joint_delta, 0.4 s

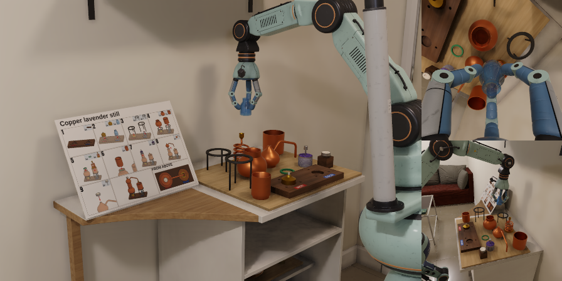R joints -2 28 70 4 77 -3, 545 43 242, -8 8 -99, 99 7 -7, 34, tips 0 -25 146, 22 13 146, -21 12 146. Torso joints 256. Base. Camera -761 1359 640, 72 -64 -27, -66 -75 0

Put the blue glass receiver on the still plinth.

R566382654502473432485t500507497i490495496m511494495 B500500500
